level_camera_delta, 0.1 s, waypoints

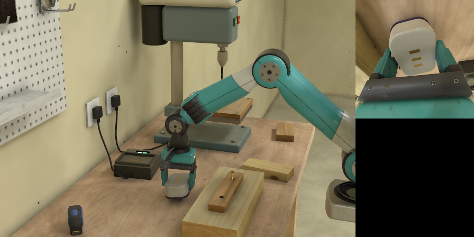R -1 686 1437, -1 100 0, -97 -1 23, 73. Camera 741, 0 32 95, 100 0 0

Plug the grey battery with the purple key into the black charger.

R500518499504501517490
